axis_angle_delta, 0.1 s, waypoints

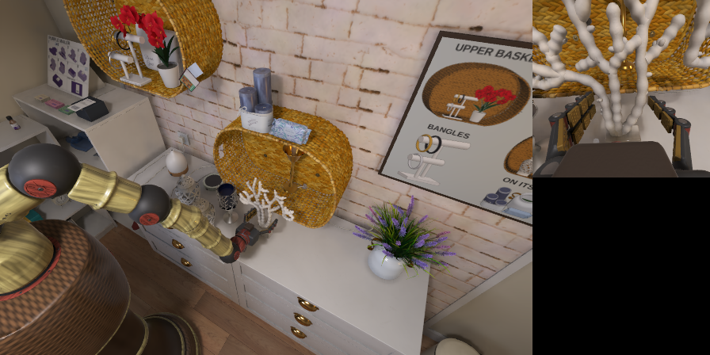R 704 -381 136, 96 -6 -26, -7 -100 0, 104. Base. Camera 65 -723 1113, 63 33 -70, 47 -88 0

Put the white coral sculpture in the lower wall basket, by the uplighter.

position: 0.3 0.0 0.0; rotation: -0.42 0.85 -0.31 0.2
base: 0.0 0.0 0.0
